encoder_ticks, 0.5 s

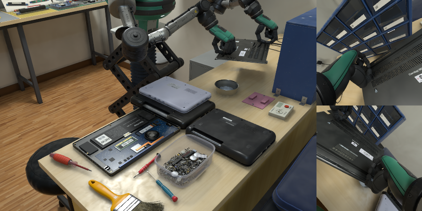R joints 55 38 -64 126 27 -88 61, 442 -40 138, 2 0 -100, 98 19 3, 0, tips 18 36 107, 20 53 108, 6 46 62, -10 43 56, -22 42 51. L joints 47 44 -44 112 27 -85 57, 548 192 140, 4 0 -100, -98 -20 -4, 0, tips 18 -37 106, 20 -53 108, 6 -45 62, -10 -42 56, -22 -42 51. Torso joints 241. Base. Camera 871 -1137 584, -50 70 -51, 82 57 -2
2672,2480,1325,3487,2358,1042,2740,0,18,36,107,20,53,108,6,46,62,-10,43,56,-22,42,51,2588,2552,1543,3322,2353,1078,2701,0,18,-37,106,20,-53,108,6,-45,62,-10,-42,56,-22,-42,51,241,0,0,2048

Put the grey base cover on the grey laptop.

2658,2732,1460,3514,2625,1249,2472,0,19,48,100,21,43,101,6,46,62,-10,43,56,-22,42,51,2658,2378,1467,3357,2248,803,2891,0,19,-47,100,21,-43,101,6,-44,63,-10,-42,56,-21,-42,51,240,0,0,2048
